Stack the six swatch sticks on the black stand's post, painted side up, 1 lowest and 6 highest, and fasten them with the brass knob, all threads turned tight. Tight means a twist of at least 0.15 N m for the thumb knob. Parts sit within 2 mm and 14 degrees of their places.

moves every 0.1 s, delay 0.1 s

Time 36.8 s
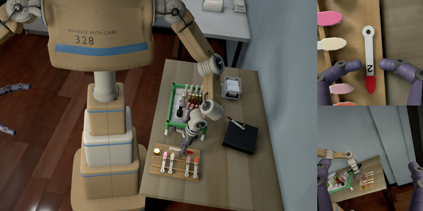C543 R407660412599507492489543410126t500426646i500574647e335667472 L545777473480598504520500598024t500521630i500480630e569684517

L500500500
L500500501
L500500501
L500500501
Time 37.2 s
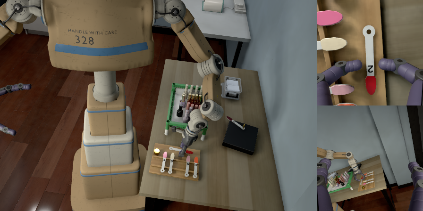C543 R407660412599507492489543410126t500426646i500574647e335667472 L545778473480598504520500598024t500521630i500480630e569684517

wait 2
Lt500494500i500505500
hold
L500500501
Lt500497500i500504500
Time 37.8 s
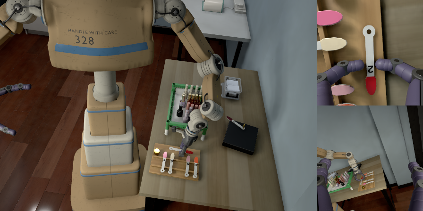C543 R407660412599507492489543410126t500426646i500574647e335667472 L545778473480598504520500598015t500516630i500484630e569684517

Li500504501
Lt500498501i500504501
Lt500497501i500504501
Lt500497500i500505500
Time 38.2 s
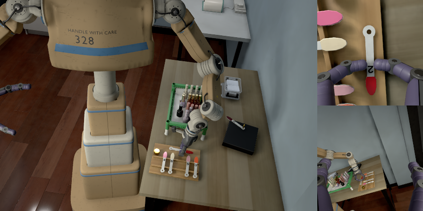C543 R407660412599507492489543410126t500426646i500574647e335667472 L545778473480598504520500598008t500513630i500488630e569685517

Lt500501500i500501500
Lt500499499i500504498
Lt500498498i500505497
Lt500497499
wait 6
L500496501
L501492502
L501490501
